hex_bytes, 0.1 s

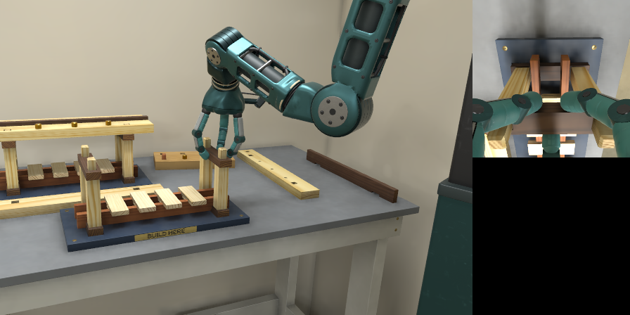R -27 281 979, -6 100 -4, -9 -5 -99, 29, tips 0 -19 151, 17 10 151, -26 15 153. Base. Camera 425, 1 28 96, 100 -5 0

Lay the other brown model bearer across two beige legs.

800800800800800800E798007EA8088248148117B782E820800800800
